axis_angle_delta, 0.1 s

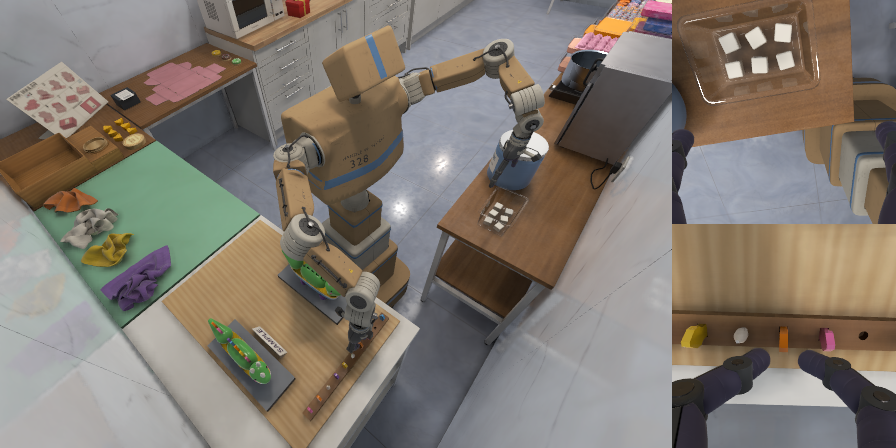R 471 -423 887, 0 0 -100, -13 99 0, 19, tips 0 -18 146, 0 18 147. L 431 358 1042, 0 0 -100, 0 -100 0, 126, tips 0 75 146, 0 -74 147. Base. Camera 713 -654 1915, -49 37 -79, 67 74 -7

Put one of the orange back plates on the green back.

right position: 0.0 0.0 -0.7; gripper: 1.3; thumb: 0.0 0.3 -0.1; index: 0.0 -0.6 -0.2
left position: 0.0 0.0 0.0; rotation: 0.53 -0.83 -0.17 0.1
